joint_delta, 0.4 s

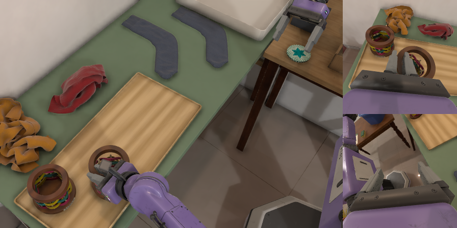R joints 145 80 75 110 115 102 -50, 384 -236 1091, 12 75 -65, 90 -36 -25, 94. L joints 124 52 54 82 80 36 17, 735 321 942, 83 -15 -54, -18 -98 0, 19. Torso joints 559. Camera 419 622 1796, 21 -54 -82, -91 -41 4

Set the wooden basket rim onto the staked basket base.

L473502489509465461551482
